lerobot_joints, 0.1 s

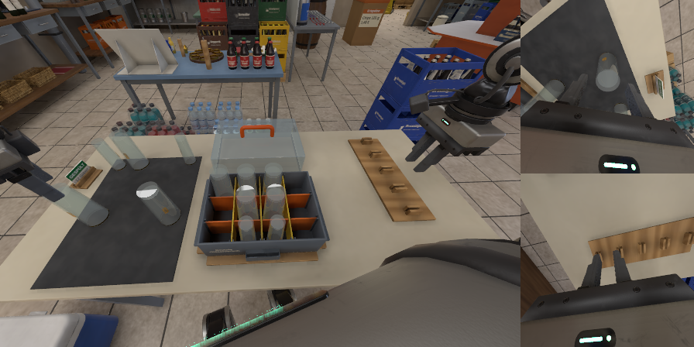R joints 80 109 -75 124 -84 92 -59, 256 -453 172, 1 0 -100, 96 -28 1, 22. L joints 117 57 -124 93 104 -79 -26, 465 337 157, 0 0 -100, 83 55 0, 68. Torso joints 392. Base. Head -19 50. Camera 112 -25 460, 60 -20 -77, -32 -95 0
{"right_j1.pos": 79.7, "right_j2.pos": 109.2, "right_j3.pos": -74.8, "right_j4.pos": 123.9, "right_j5.pos": -84.2, "right_j6.pos": 92.3, "right_j7.pos": -58.6, "right_grip.pos": 20, "left_j1.pos": 116.9, "left_j2.pos": 57.2, "left_j3.pos": -123.5, "left_j4.pos": 93.3, "left_j5.pos": 103.7, "left_j6.pos": -79.3, "left_j7.pos": -26.0, "left_grip.pos": 62, "t1.pos": 392.2, "forward.pos": 0.0, "left.pos": 0.0, "turn_left.pos": 0.0, "pan.pos": -18.7, "tilt.pos": 50.3}

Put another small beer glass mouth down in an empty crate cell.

{"right_j1.pos": 79.8, "right_j2.pos": 109.2, "right_j3.pos": -74.7, "right_j4.pos": 123.8, "right_j5.pos": -84.1, "right_j6.pos": 92.4, "right_j7.pos": -58.6, "right_grip.pos": 20, "left_j1.pos": 113.2, "left_j2.pos": 57.7, "left_j3.pos": -122.1, "left_j4.pos": 93.4, "left_j5.pos": 101.6, "left_j6.pos": -77.5, "left_j7.pos": -25.6, "left_grip.pos": 62, "t1.pos": 391.3, "forward.pos": 0.0, "left.pos": 0.0, "turn_left.pos": 0.0, "pan.pos": -18.7, "tilt.pos": 50.3}
